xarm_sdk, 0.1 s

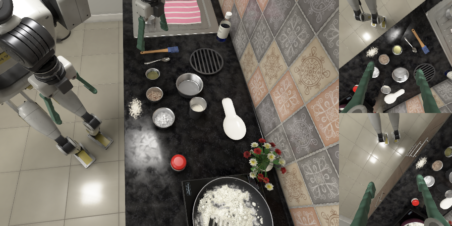R 432 35 1198, 0 0 -100, 0 100 0, 124. L 421 415 1187, 0 0 -100, 0 100 0, 124. Camera 848 -36 1761, -27 37 -89, 78 62 2
right.set_servo_cartesian([432.1, 35.5, 1197.8, -180.0, 0.1, -180.0])
right.set_gripper_position(850)
left.set_servo_cartesian([421.2, 415.4, 1187.1, -180.0, 0.0, -180.0])
left.set_gripper_position(850)

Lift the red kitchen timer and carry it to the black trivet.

left.set_gripper_position(617)
